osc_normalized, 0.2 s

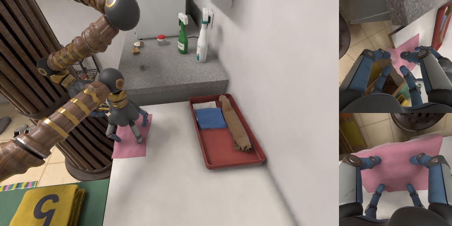R 496 -111 839, 0 0 -100, 54 84 0, 111, tips 0 -66 179, 66 0 179, 1 65 179, -65 0 179. L 326 -49 877, 67 6 -74, 47 75 47, 45, tips 0 32 179, 32 0 179, 0 -32 179, -33 0 179. Base. Camera 834 -444 1419, -26 62 -74, 94 33 -5

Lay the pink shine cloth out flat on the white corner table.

[0.021, 0.013, -0.002, 0.002, 0.002, 0.007, -0.16, 0.000, 0.000, 0.000, 0.000, 0.000, 0.000, 0.000, 0.000, 0.000, 0.000, 0.000, 0.000, 0.000, 0.000, 0.000, 0.000, 0.000, 0.000, 0.54, 0.000, 0.000, 0.000, 0.000, 0.000, 0.000, 0.000, 0.000, 0.000, 0.000, 0.000, 0.000, 0.000, 0.000, 0.000]
